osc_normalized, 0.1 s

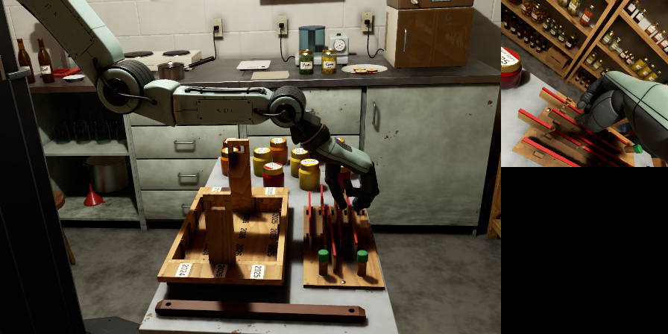R 747 199 57, 4 2 -100, 94 33 4, 11, tips 20 41 149, 31 72 150, 8 72 150, -13 48 80. Base. Camera 952 -715 531, -40 83 -38, 91 42 -5

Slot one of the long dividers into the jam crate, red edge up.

[-0.002, 0.000, -0.016, 0.000, 0.000, 0.000, 0.96, 0.000, 0.000, 0.000, 0.000, 0.000, 0.000, 0.000, 0.000, 0.000, 0.000, 0.000, 0.000, 0.000, 0.000, 0.000]
